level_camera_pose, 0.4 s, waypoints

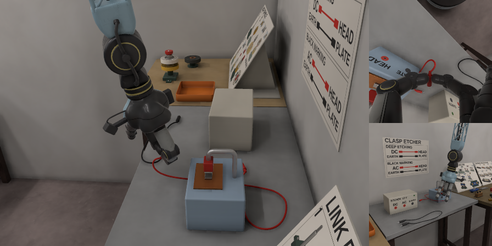R -70 459 718, 21 97 12, -49 0 87, 4, tips 0 -16 158, 30 126 155, 0 11 160, -30 126 155. Camera 547, -2 46 89, 100 5 0
R483615429521597512451500587004t500500500i500500500m500500500r500500500

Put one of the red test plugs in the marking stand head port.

R477620411508596528484473595000t500507496i500501500m500488493r500501500
